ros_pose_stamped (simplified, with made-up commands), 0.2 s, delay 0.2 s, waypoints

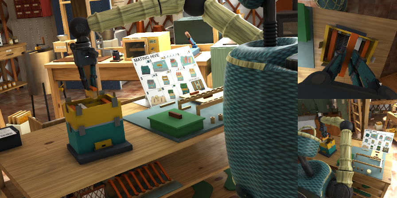R 680 335 283, -6 1 -100, 20 98 0, 17. Base. Camera -738 1053 654, 78 -55 -28, -60 -79 -10
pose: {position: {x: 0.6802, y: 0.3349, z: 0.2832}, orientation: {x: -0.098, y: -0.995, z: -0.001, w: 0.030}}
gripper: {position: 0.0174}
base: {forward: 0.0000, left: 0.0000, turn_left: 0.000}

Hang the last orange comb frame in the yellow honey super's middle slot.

pose: {position: {x: 0.6810, y: 0.3397, z: 0.2732}, orientation: {x: -0.098, y: -0.995, z: -0.004, w: 0.027}}
gripper: {position: 0.0095}
base: {forward: 0.0000, left: 0.0001, turn_left: 0.000}
